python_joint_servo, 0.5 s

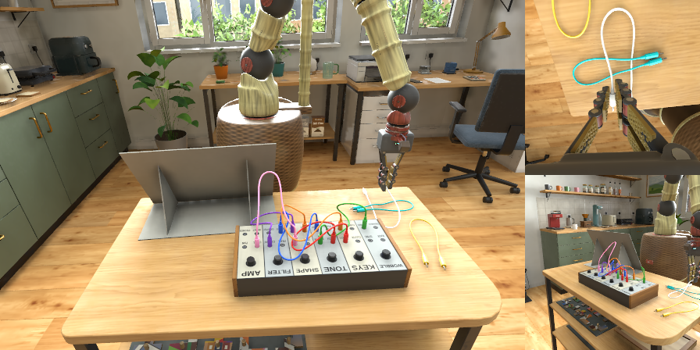R joints -49 25 34 94 0 28 -126, 380 407 74, -1 -1 -100, -8 -100 1, 10. Torso joints 246. Base. Camera 1210 -8 576, -88 1 -48, 3 100 -4
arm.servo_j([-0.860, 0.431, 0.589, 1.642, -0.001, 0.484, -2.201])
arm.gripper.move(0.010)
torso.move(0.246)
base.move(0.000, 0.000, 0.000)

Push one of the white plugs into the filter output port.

arm.servo_j([-0.783, 0.383, 0.494, 1.590, -0.007, 0.683, -1.916])
arm.gripper.move(0.007)
